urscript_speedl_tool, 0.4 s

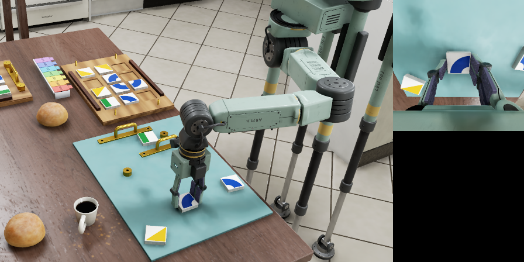R 79 954 1022, 0 100 0, 85 0 53, 50. Base. Camera 986, 7 59 81, 99 -11 0

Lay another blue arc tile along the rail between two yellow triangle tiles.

speedl(in_tool([0.000, 0.000, 0.000, 0.00, 0.00, 0.00]), a=5)
rq_move(165)
set_base([0.000, 0.000, 0.000])
